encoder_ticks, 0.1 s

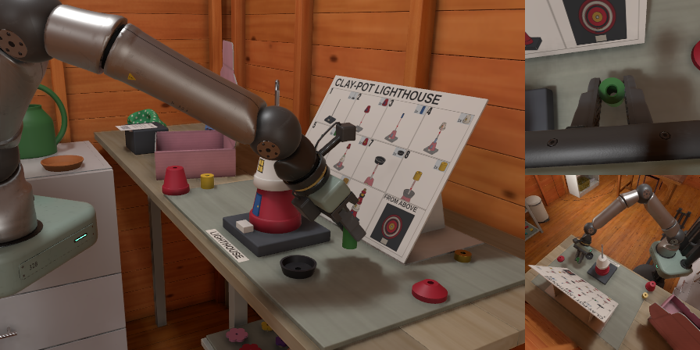R joints 32 47 44 86 -2 28 -49, 729 62 70, 46 45 -77, 70 -72 0, 22. Torso joints 448. Base. Camera 838 -708 392, -31 91 -29, 95 33 1
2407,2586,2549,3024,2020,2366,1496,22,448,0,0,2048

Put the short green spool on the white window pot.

2409,2514,2550,3046,2041,2384,1543,12,448,0,0,2048
